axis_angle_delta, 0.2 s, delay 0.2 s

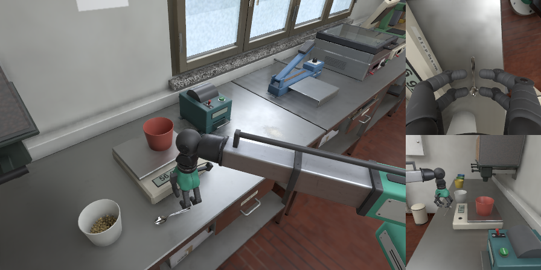R 250 764 923, -4 7 -100, -84 -54 0, 18, tips 18 -17 131, 18 17 130, -18 17 131, -18 -17 131. Camera -253 677 1618, 77 5 -63, 7 -100 2

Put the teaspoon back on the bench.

position: 0.0 0.0 4.1; rotation: -0.83 -0.56 -0.07 0.1; thumb: 0.0 0.1 0.0; index: 0.0 0.0 0.0; middle: 0.0 0.0 0.0; ring: 0.0 0.0 0.0
